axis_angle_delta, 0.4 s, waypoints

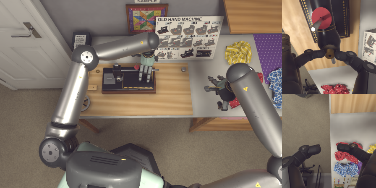R 544 -269 379, 0 0 -100, 89 45 0, 30, tips 0 -25 129, 23 102 129, 0 23 131, -23 103 129. L 643 115 219, -1 -1 -100, 99 15 -1, 18, tips 0 20 129, 23 -85 143, 0 -16 130, -23 -83 144. Base. Camera 154 -66 1199, 31 14 -94, 40 -92 -1

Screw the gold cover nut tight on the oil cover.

right position: 0.0 0.0 0.0; gripper: 3.1; thumb: 0.0 0.0 0.0; index: 0.0 0.1 0.0; middle: 0.0 0.0 0.0; ring: 0.0 0.0 0.0
left position: 0.2 -0.2 0.0; rotation: 0.00 0.01 1.00 47.8; gripper: 2.1; thumb: 0.0 0.0 0.0; index: 0.0 -1.1 -0.8; middle: 0.0 -0.2 0.1; ring: 0.0 -1.3 -0.9
base: 0.0 0.0 0.0
